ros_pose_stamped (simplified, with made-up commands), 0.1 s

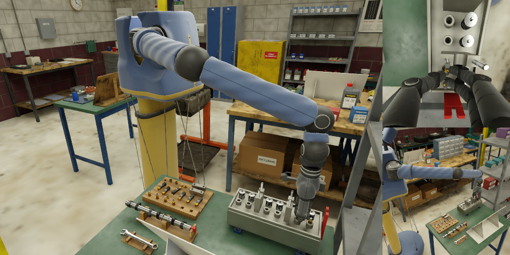R 985 -344 124, 0 4 -100, -20 98 4, 0, tips 0 -12 177, 15 13 179, -15 7 176. Camera 1124 -1099 763, -59 70 -41, 77 64 -2
pose: {position: {x: 0.9847, y: -0.3442, z: 0.1241}, orientation: {x: -0.099, y: 0.995, z: 0.020, w: 0.000}}
gripper: {position: 0.0000}
thumb: {thumb_x: 0.0000, thumb_y: -0.0119, thumb_z: 0.1769}
index: {index_x: 0.0152, index_y: 0.0135, index_z: 0.1788}
middle: {middle_x: -0.0152, middle_y: 0.0073, middle_z: 0.1764}

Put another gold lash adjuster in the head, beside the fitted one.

pose: {position: {x: 0.9850, y: -0.3449, z: 0.1218}, orientation: {x: -0.099, y: 0.995, z: 0.020, w: 0.001}}
thumb: {thumb_x: 0.0000, thumb_y: -0.0073, thumb_z: 0.1752}
index: {index_x: 0.0152, index_y: 0.0051, index_z: 0.1758}
middle: {middle_x: -0.0152, middle_y: 0.0078, middle_z: 0.1760}
